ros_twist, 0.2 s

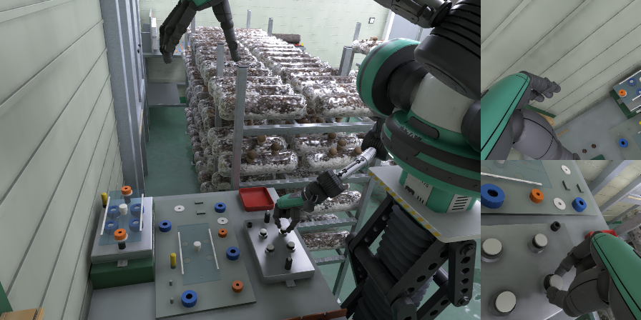R 258 -193 59, 0 1 -100, 71 -71 0, 6, tips 16 32 124, 16 62 125, 7 45 63, -10 43 56, -22 42 51. L 533 -50 605, 0 0 -100, -100 0 0, 96, tips 15 12 123, 21 -106 124, 4 -106 125, -13 -107 122, -28 -104 102. Base. Camera 603 526 720, -22 -85 -48, -97 22 6

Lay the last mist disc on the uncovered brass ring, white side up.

right_twist: {linear: {x: 0.001, y: -0.001, z: -0.009}, angular: {x: 0.00, y: 0.00, z: 0.00}}
right_gripper: {position: 0.000}
right_thumb: {thumb_x: 0.000, thumb_y: 0.000, thumb_z: 0.000}
right_index: {index_x: 0.000, index_y: 0.000, index_z: 0.000}
right_middle: {middle_x: 0.000, middle_y: 0.000, middle_z: 0.000}
right_ring: {ring_x: 0.000, ring_y: 0.000, ring_z: 0.000}
right_little: {little_x: 0.000, little_y: 0.000, little_z: 0.000}
left_twist: {linear: {x: 0.000, y: 0.000, z: 0.000}, angular: {x: 0.00, y: 0.00, z: 0.00}}
left_gripper: {position: 0.096}
left_thumb: {thumb_x: 0.000, thumb_y: 0.000, thumb_z: 0.000}
left_index: {index_x: 0.000, index_y: 0.000, index_z: 0.000}
left_middle: {middle_x: 0.000, middle_y: 0.000, middle_z: 0.000}
left_ring: {ring_x: 0.000, ring_y: 0.000, ring_z: 0.000}
left_little: {little_x: 0.000, little_y: 0.000, little_z: 0.000}
cmd_vel: {linear: {x: 0.000, y: 0.000}, angular: {z: 0.00}}
